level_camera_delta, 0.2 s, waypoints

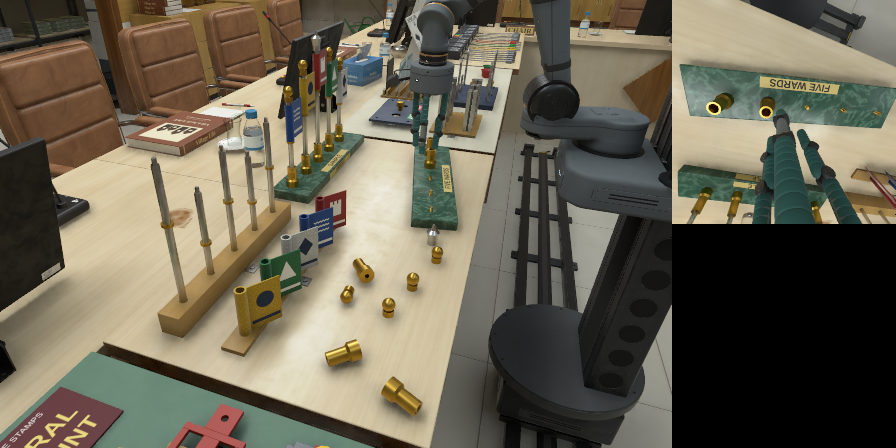R 226 435 1118, 1 100 1, 64 0 -77, 42. Base. Camera 535, 0 52 86, 100 0 0

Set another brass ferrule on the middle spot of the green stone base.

R484501485499461500500 B500500500
